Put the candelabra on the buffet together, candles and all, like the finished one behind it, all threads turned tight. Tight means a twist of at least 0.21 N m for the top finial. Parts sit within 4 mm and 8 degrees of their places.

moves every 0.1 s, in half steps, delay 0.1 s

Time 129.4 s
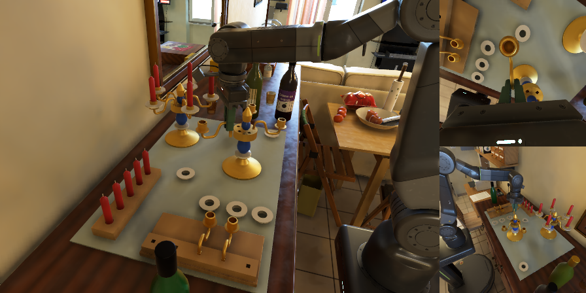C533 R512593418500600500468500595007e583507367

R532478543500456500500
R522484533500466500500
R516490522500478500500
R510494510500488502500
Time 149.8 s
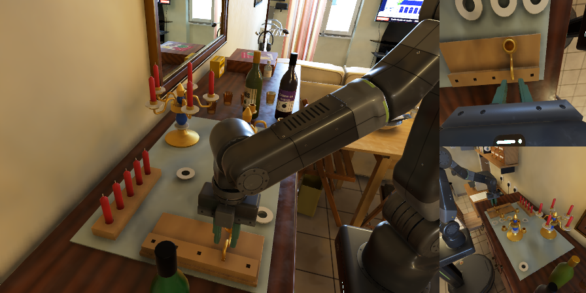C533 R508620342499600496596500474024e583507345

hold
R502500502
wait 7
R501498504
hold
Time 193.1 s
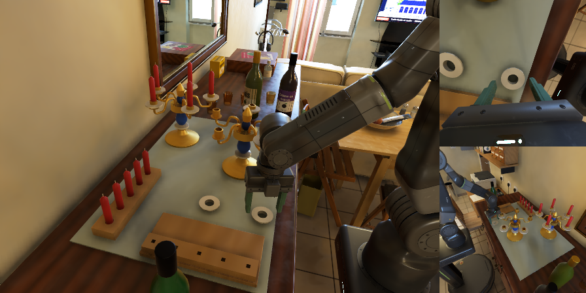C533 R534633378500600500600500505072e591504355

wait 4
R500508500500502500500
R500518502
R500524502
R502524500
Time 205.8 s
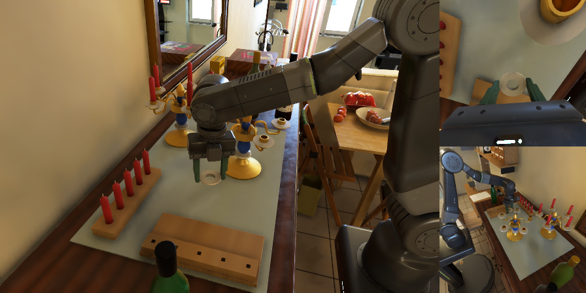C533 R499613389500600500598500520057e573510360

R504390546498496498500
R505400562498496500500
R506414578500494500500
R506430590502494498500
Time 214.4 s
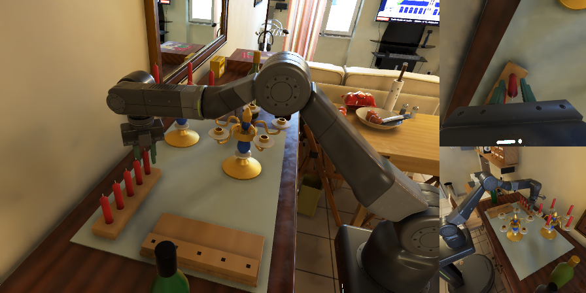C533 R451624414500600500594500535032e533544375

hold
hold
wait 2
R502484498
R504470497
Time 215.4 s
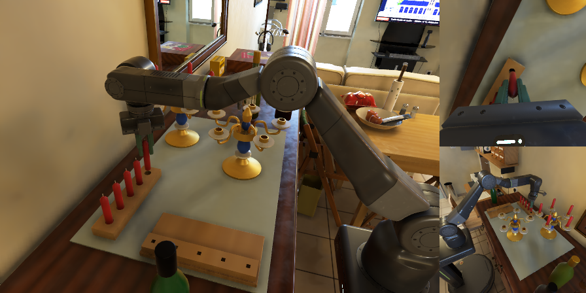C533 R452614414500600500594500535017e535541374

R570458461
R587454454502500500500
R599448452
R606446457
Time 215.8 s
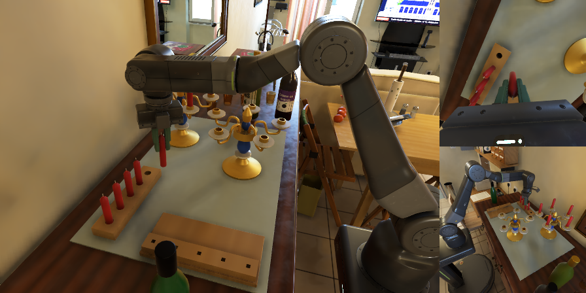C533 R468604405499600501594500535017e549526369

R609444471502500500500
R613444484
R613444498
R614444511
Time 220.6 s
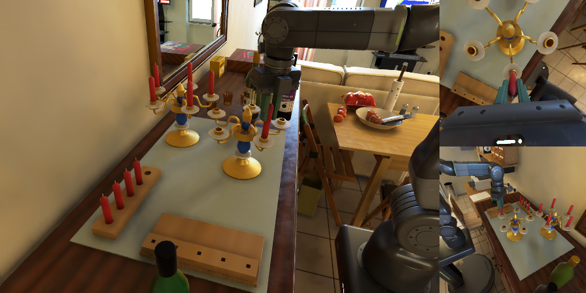C533 R534580407499600505594500535017e611501355

R502508500
R500510500
R500510500
R500510500
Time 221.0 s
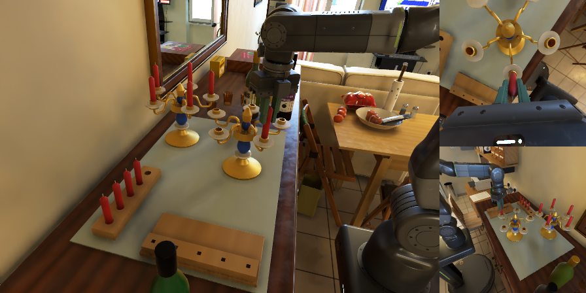C533 R534582407499600505594500535017e610501355

R500510500
R500508500
R500508500
hold
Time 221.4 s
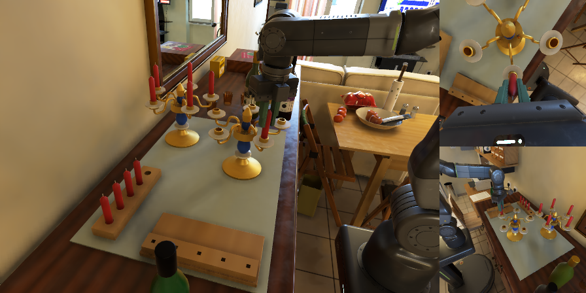C533 R534585407499600504594500535017e609501355

hold
R502500500
hold
hold
R500500500500500500512
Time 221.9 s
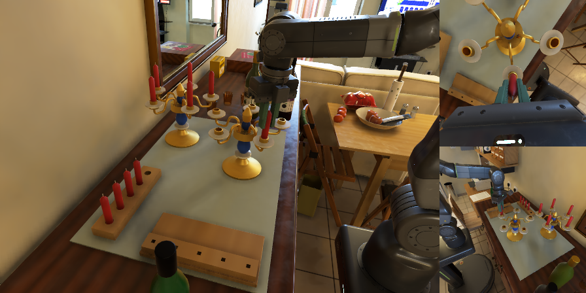C533 R534585407498600505594500535017e609501355

hold
hold
hold
hold
hold
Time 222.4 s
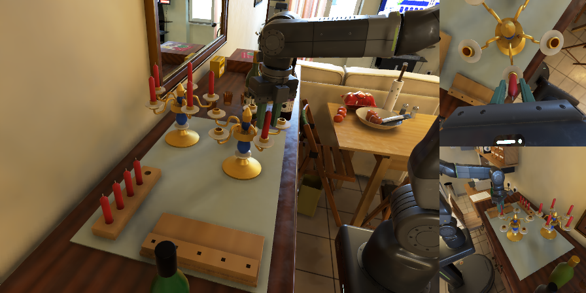C533 R534585408499600504594500535029e609502355

R502496500
R502486500
R500470498
R500446498
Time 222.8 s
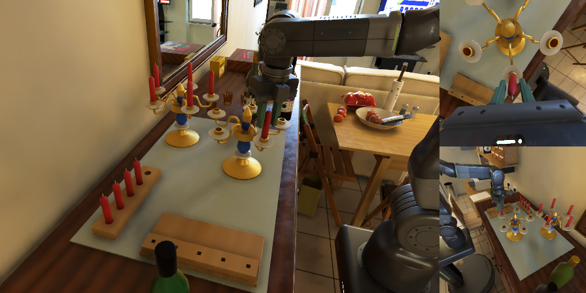C533 R534585408499600504594500535029e609501355

R497426496
R487420494
R474428488500500498503
R458450481
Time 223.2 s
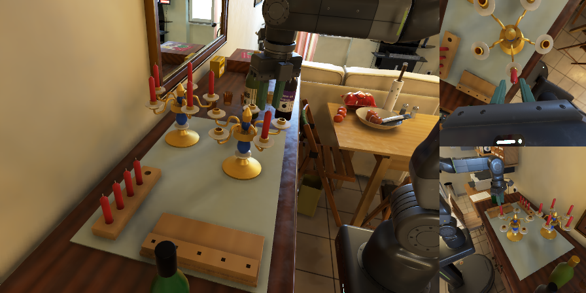C533 R533570407498600505594500535029e611501354

R445476475498500500500
R429504468
R414526460
R405542456
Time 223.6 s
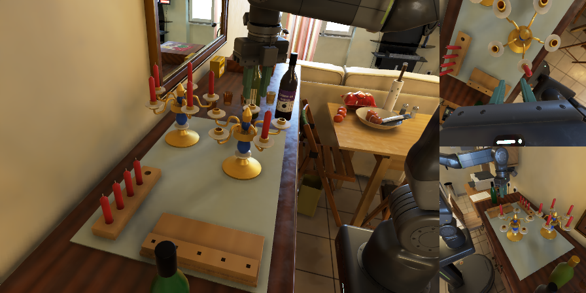C533 R521564402499600504594500535032e603502356

R403552456498500500500
R403554456
R403554456498500500500
R405554456
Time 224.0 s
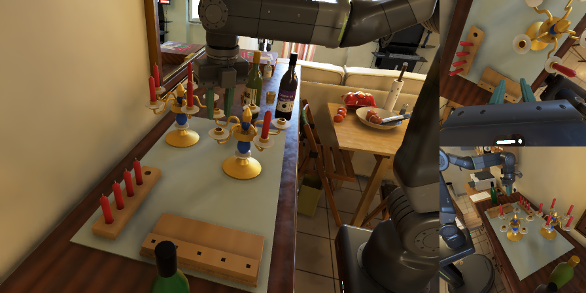C533 R500574393500600503594499535032e586506358

R405554456498500500500
R405552456
R403552458
R405552458498500502500
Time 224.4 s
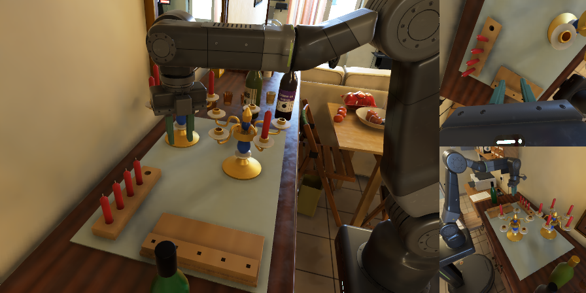C533 R478586383500600502594499535032e566513357

R405552458
R405552458498500500500
R407552457
R416546462
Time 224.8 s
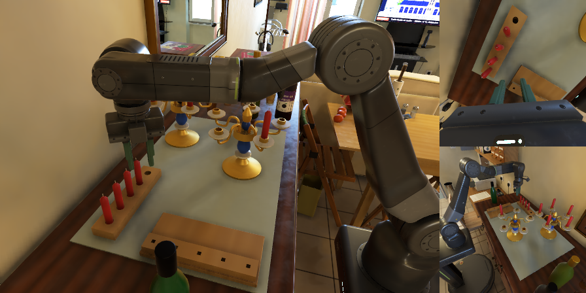C533 R457598374500600501594499535032e546527354

R432538469
R450526478498500502500
R467518485
R483510493
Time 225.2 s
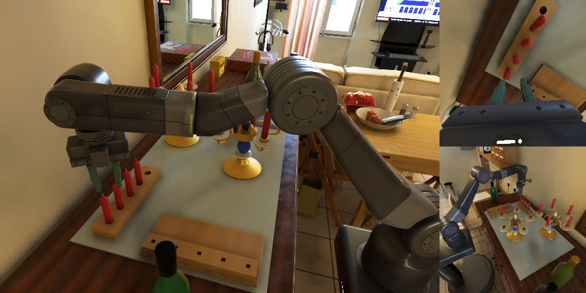C533 R440607367501600501594499535032e532541351

R493504495
hold
hold
R502498502
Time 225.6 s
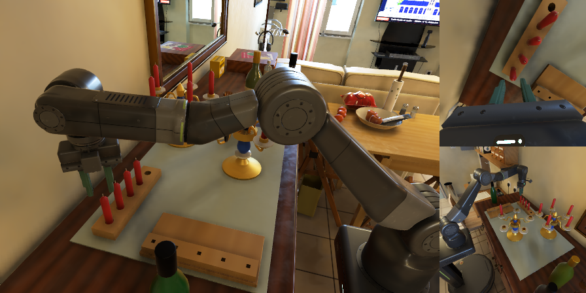C533 R438608366500600500594500535032e529545351

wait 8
R505498503
hold
hold
hold
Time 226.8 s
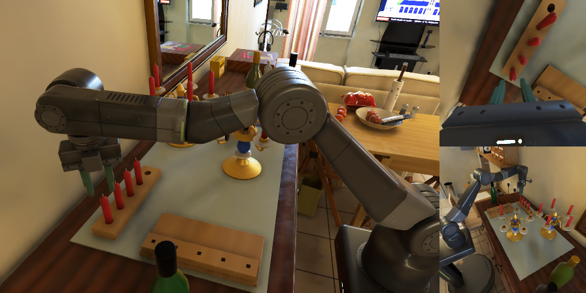C533 R438608366500600500594500535032e529544351

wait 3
R502510500
R502526500500498500500
R502544500
R502554500
R502552500
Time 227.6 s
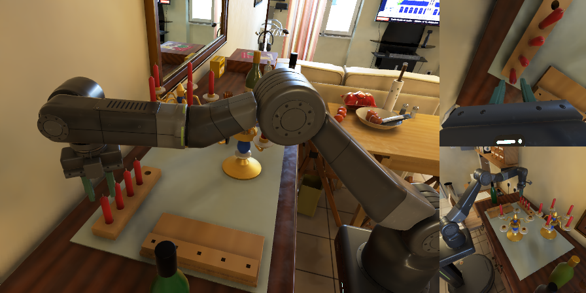C533 R438614366500600500593500536032e529545351

R502542502
R502524502498500500500
R504510501
R502502500
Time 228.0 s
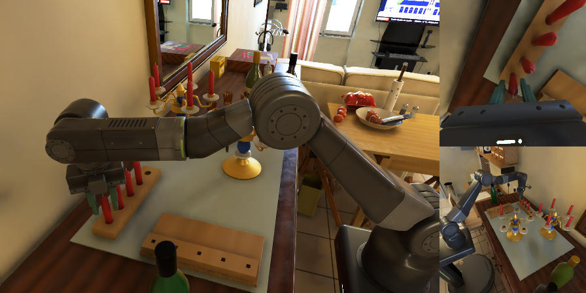C533 R438623366500600500593500536032e528547351

hold
R502498502500500500481
hold
hold
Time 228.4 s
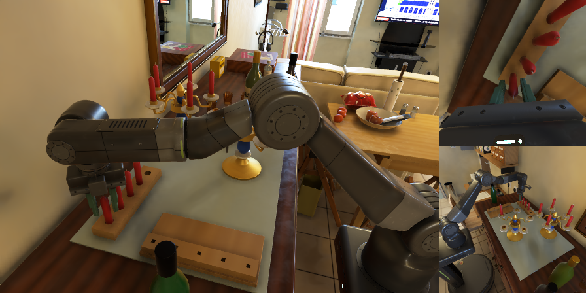C533 R438624366500600500593500536032e527547351

R502498500
hold
hold
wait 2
R502486502
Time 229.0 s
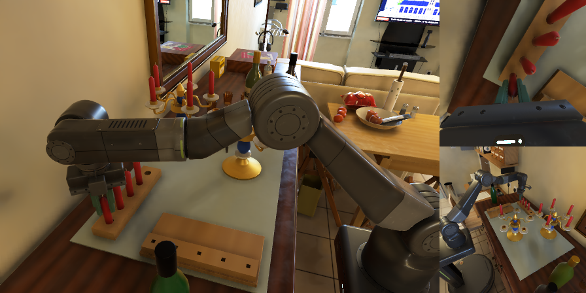C533 R438624366500600500593500536017e527547351

R502468502
R504442501
R504422501
R507400505
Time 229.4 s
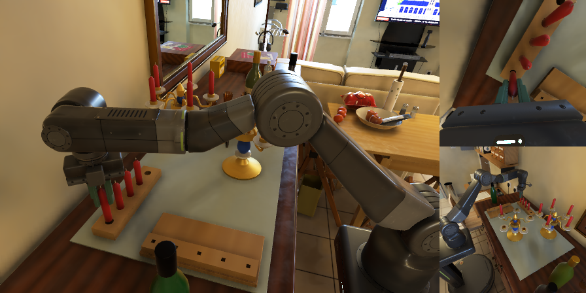C533 R438615366500600500593500536017e528546351

R512390510
R526396524
R541410539
R557430557
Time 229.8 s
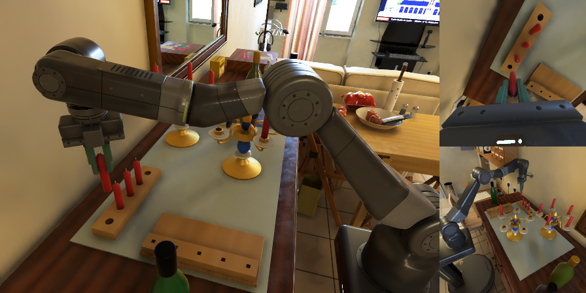C533 R441593369500600500593500536017e532542352

R571450569
R581468579
R586478584
R586484586
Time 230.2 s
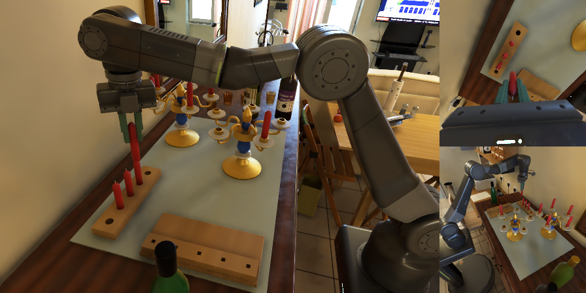C533 R457583385500600499593500536017e544529359

R586484586
R586486586500502500500
R588486586
R586484586500500500500
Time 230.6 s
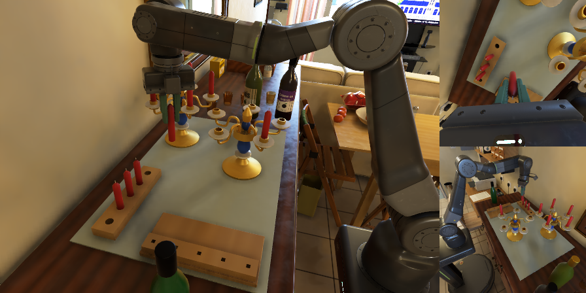C533 R476581404500600499594501535017e559519366

R586484586
R586486584
R586484584500500500500
R586484584
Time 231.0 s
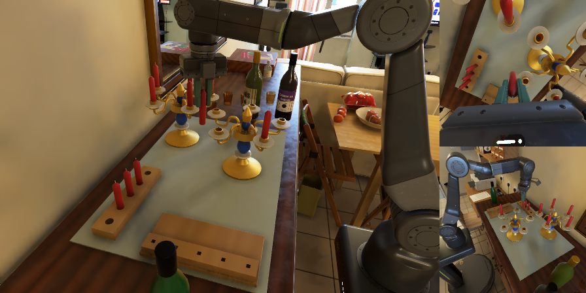C533 R494578422499600498593501536017e570513371

R588486584500500498500
R588484584
R586484584500500500500
R583486581
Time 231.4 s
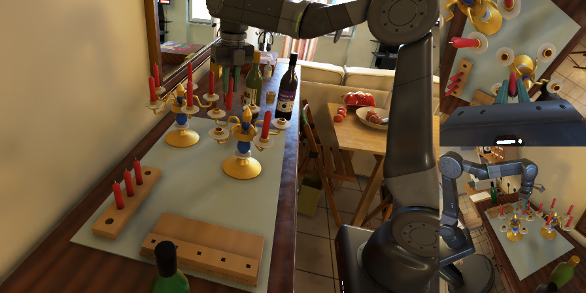C533 R513575441500600498593501536017e579511377

R578486576
R566490562
R549498546
R531510527500500498500
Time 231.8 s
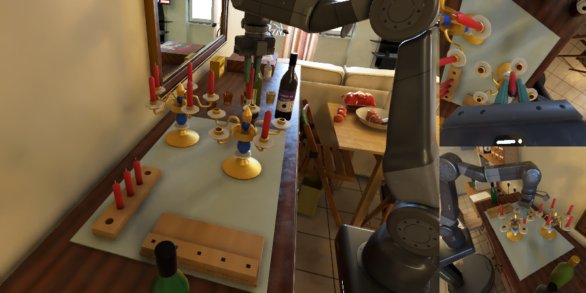C533 R529573457499600498593502536017e584511383

R517520513
R507518503
R502510498
R501504496
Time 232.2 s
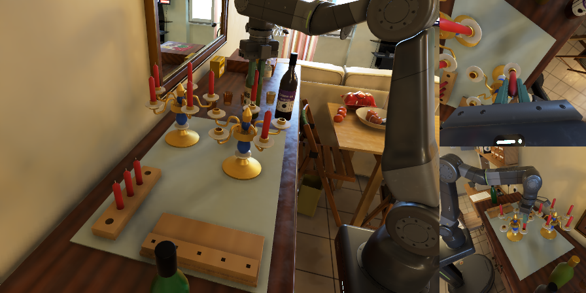C533 R532576460500600497593501536017e584511385

hold
hold
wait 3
R501498494
hold
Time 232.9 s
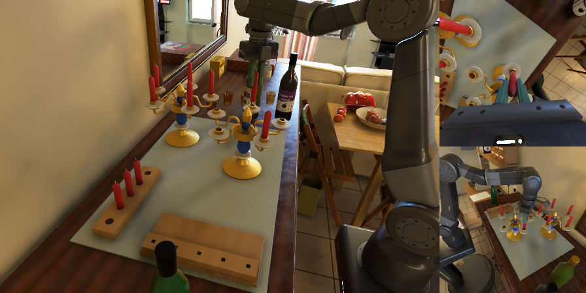C533 R532577460500600497593501536017e584511385

hold
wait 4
R502500498
R502504498498502502500
R502508498
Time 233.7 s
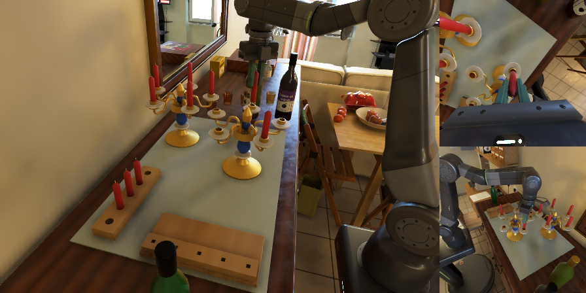C533 R532577459500600497593501536017e584511385

R502508498
R502508498
R501508496
R501508496
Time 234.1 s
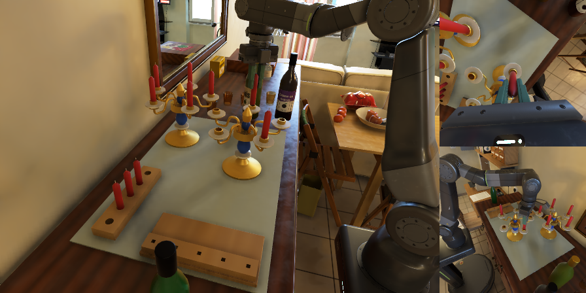C533 R532579460499600496594502535017e584511385

R501508496
R502508498
R502508498
R502508498
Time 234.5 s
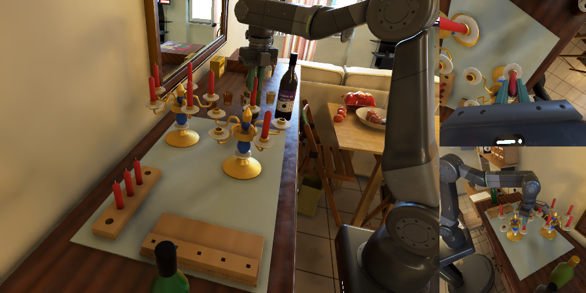C533 R532581459499600496594502535017e584511385

R501508496
R501508496
R501508496
R501508496
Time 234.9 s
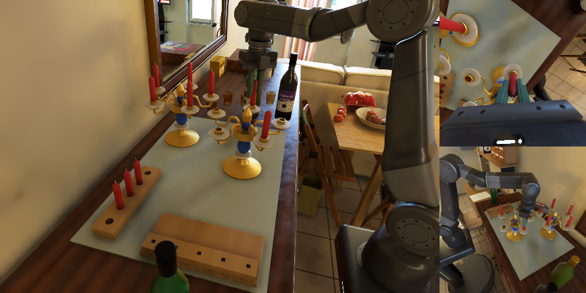C533 R532584459499600496594502535017e584511385

R501506496
R502504498
hold
hold
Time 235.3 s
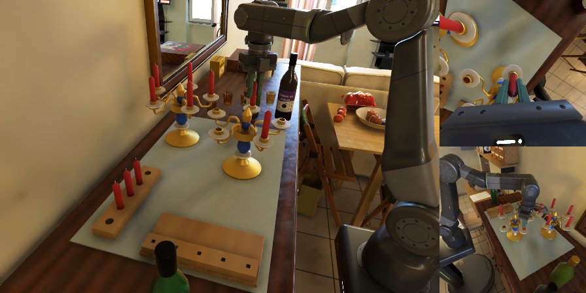C533 R532585459499600496594502535017e584512385

hold
R501498496500500500512
hold
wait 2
R502492498
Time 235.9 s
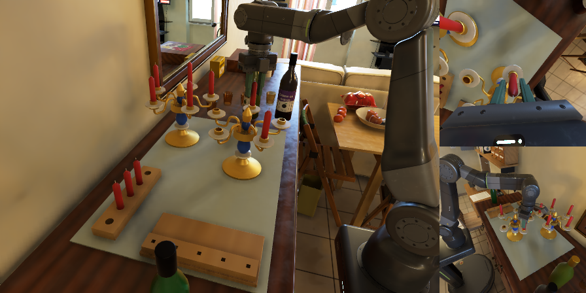C533 R532585459499600496594502535029e584512385

R502478498
R502458498
R502434498
R499420492
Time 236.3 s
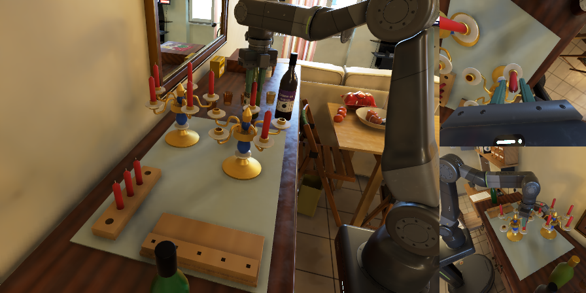C533 R532581459499600496594502535029e584511385

R489420486
R475434472500500500503
R460454458
R443474443
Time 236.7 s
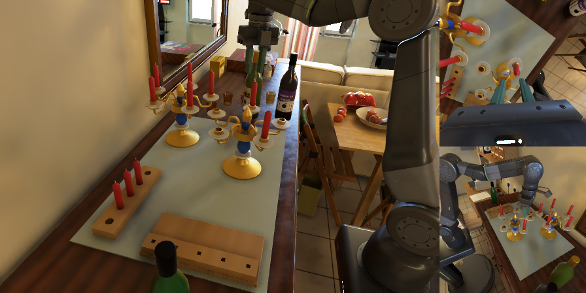C533 R529565457499600496594502535029e584511383

R427492430
R417512421
R417528419
R419540421
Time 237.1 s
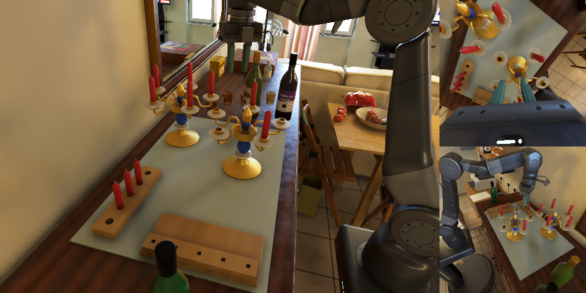C533 R516562445499600497594502535032e579511379

R421548422502500502500
R422550424
R422552424
R422552426
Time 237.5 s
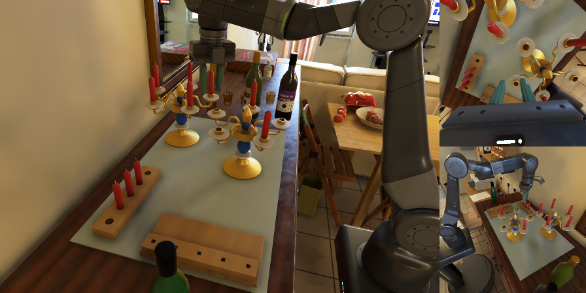C533 R495573426499600498594501535032e571513374

R422550426502500500500
R422550426
R422552424
R424552426
